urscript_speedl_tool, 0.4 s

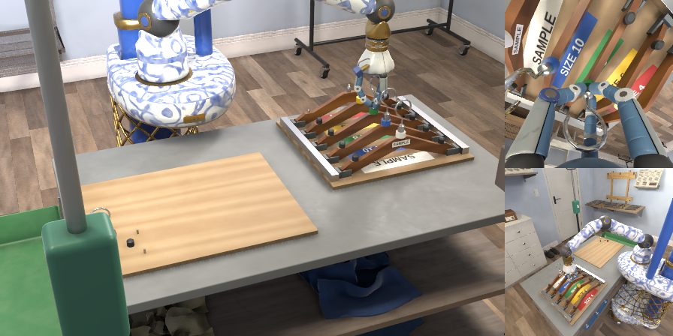R 302 798 1686, 0 100 0, -37 1 93, 10, tips 0 -13 146, 10 3 145, -11 11 146. Base. Camera 921, -1 51 86, 100 2 0

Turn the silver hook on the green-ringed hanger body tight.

speedl(in_tool([0.001, 0.000, 0.000, 0.00, 0.01, 2.09]), a=5)
rq_move(255)
set_thumb([0.000, 0.003, 0.000])
set_index([-0.001, 0.003, 0.000])
set_middle([0.000, 0.000, 0.000])
set_base([0.000, 0.000, 0.000])
